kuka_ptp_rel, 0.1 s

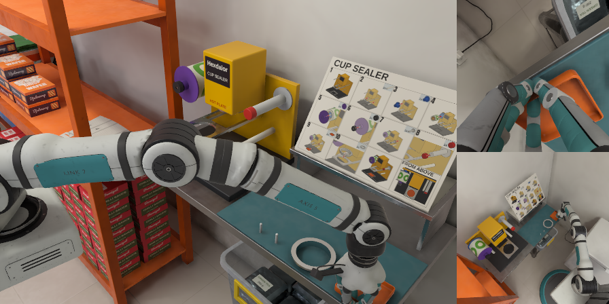R joints 38 74 44 4 59 -48, 649 -449 826, 8 1 -100, 99 14 8, 12, tips 0 -9 149, 10 -3 151, 8 14 147, -9 14 147, -10 -3 151. Torso joints 704. Base. Camera 56 -771 1619, 50 68 -53, 81 -59 0

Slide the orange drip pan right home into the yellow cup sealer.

PTP_REL {A1 0.04, A2 -0.11, A3 -0.01, A4 0.00, A5 0.12, A6 -0.03}
GRIP(0.0)
